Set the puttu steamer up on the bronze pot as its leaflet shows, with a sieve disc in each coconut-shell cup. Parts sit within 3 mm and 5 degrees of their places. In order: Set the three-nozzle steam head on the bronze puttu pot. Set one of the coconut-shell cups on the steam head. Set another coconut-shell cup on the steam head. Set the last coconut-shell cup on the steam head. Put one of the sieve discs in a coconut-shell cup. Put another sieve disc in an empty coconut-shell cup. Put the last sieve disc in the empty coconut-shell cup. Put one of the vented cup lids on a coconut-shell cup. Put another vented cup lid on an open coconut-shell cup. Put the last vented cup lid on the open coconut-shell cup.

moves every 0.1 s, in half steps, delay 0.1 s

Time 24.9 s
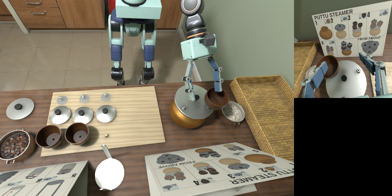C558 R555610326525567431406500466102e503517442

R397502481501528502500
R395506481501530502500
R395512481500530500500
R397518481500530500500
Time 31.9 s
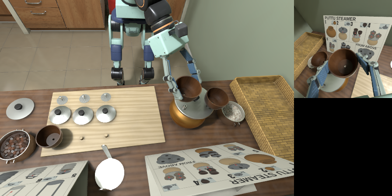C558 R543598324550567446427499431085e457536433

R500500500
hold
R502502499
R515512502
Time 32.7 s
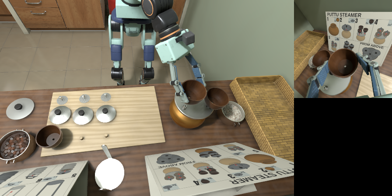C558 R549607325551567446427499431085e462537430

R504550501
R500542500
R501536502
R501528502
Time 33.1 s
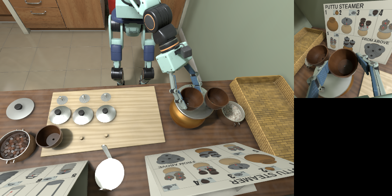C558 R550617325551567446427499431085e463539428

R500520500
hold
R498502501
hold
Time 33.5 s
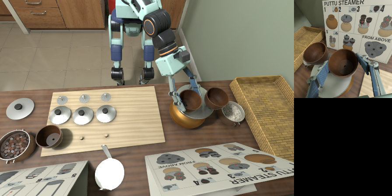C558 R550619325551567446427499431085e463540427

hold
R500502500500500500517
hold
hold
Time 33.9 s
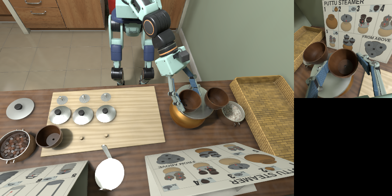C558 R550620325551567446427500431099e463540427

hold
hold
hold
R500482500
R498464499
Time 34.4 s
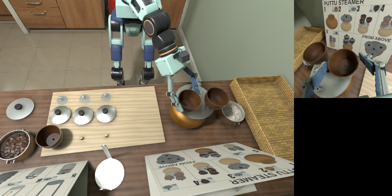C558 R550618325551567446427500431102e463540427

R485454498500502500500e494480516
R465456495500506500500e489476522
R435472491501514502500
R409492486500520500500
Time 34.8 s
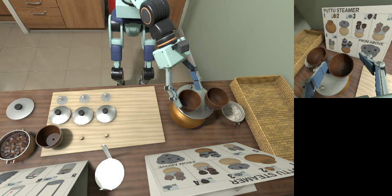C558 R542610324547567443424499435102e461535432

R400506482500524500500
R398514483502524499500
R398518485500522500500
R396522485500520500500
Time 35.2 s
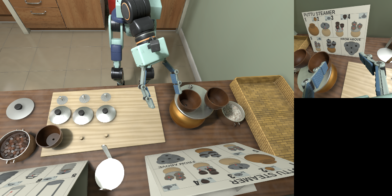C558 R520612320537567436414500450102e456531437

R398522485500518500500
R398526485501518502500
R398526483501520502500
R400526484500522500500
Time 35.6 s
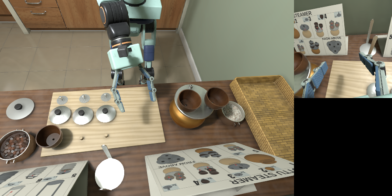C558 R497618317528568432407500462102e451533439

R400526484500522500500e496500501
R396526485500522500500e498504499
R398526485500522500500e495508497
R398528485501522502500e494512493
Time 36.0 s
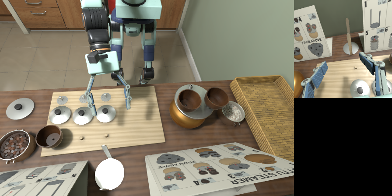C558 R475623313517567428402500478102e449534440

R398526485501522502500e495512491
R401526486500522500500e497514490
R399526487500522500500e495518489
R398526485501520502500e492524486
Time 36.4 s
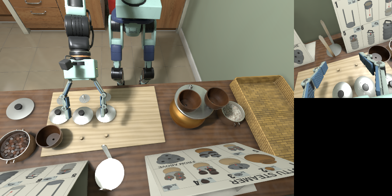C558 R453629310505568427400500494102e446538438

R398526485501522502500
R401526486500522500500
R411522487500520500500
R422518488501518502500
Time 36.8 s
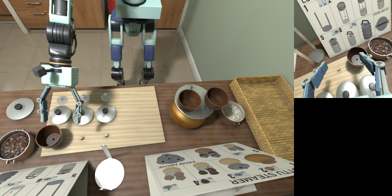C558 R432635307494568427400500509102e443545435

R445512490499512502500
R467508495498508501500
R483504498
hold
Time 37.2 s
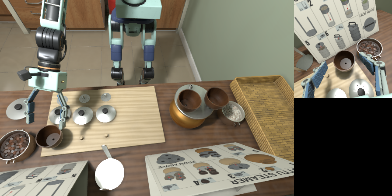C558 R423637306489568427401500516102e443549433

R500500500501500502500
R500500500
R499502498
R500512492
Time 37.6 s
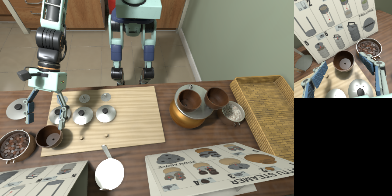C558 R423637305488568428401500516102e443549433

R500524485
R500536477
R499540475
R499540480
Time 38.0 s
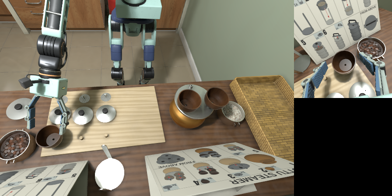C558 R423644301489568428401500515102e443557429

R496532485500502500500
R497526490
R500524494
R499512496
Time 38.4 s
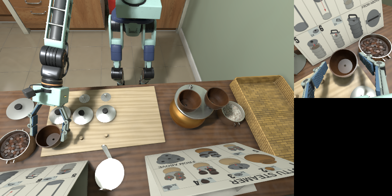C558 R423650298488568428401500516102e443563426

hold
hold
R500500500500500500472
hold
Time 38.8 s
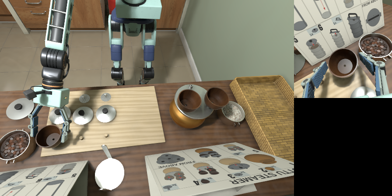C558 R423651298488568428401500516099e443563426

hold
hold
hold
hold
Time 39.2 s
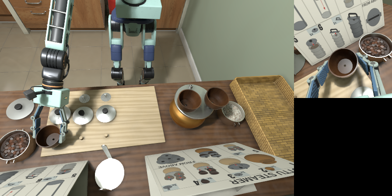C558 R423651298488568428401500516085e443563426

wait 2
R500482500
R502460501
R516442506500496500500
R535438513500494500500
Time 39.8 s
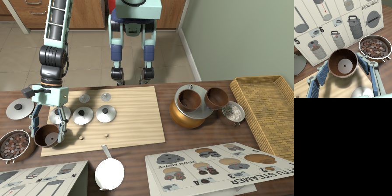C558 R423645299488568428401499516085e443558428

R562440522500490500500
R585448530502486499500
R595452534502486499500
R595454534500486500500
